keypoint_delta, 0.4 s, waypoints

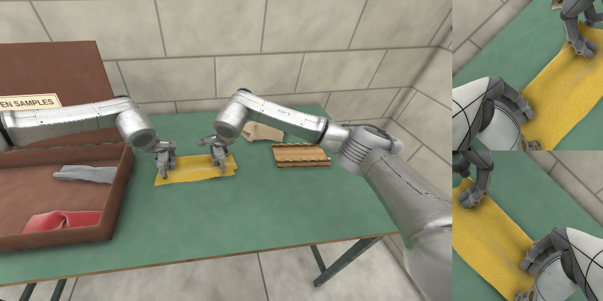R -22 531 480, 8 97 -23, -32 24 92, 35, tips 14 25 134, 25 75 135, 7 76 135, -11 43 71. L -203 531 455, -2 97 -23, -7 -23 -97, 34, tips 14 -25 134, 25 -75 135, 7 -75 135, -11 -43 71. Base. Camera 1373, 0 69 72, 100 0 0

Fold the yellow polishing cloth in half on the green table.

R501501497501500497499501505t500499500i500502501m500501500r500500500 L500503498500499494500502503t500501500i500498500m501498500r500500500 B435500501
